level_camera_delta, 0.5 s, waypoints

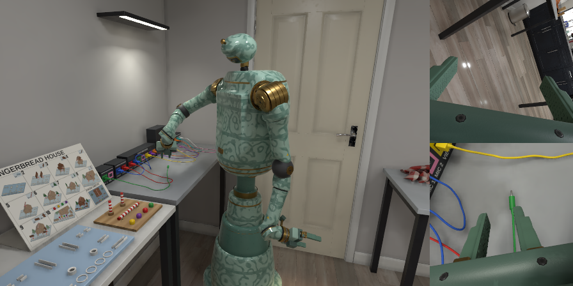R -288 485 1504, -18 77 61, 97 3 25, 32. L 439 746 1052, 95 32 5, 28 -72 -64, 110. Base. Camera 1437, 0 26 97, 100 -1 0

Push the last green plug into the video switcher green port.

R509521507501515496500 L500500500 B500500500
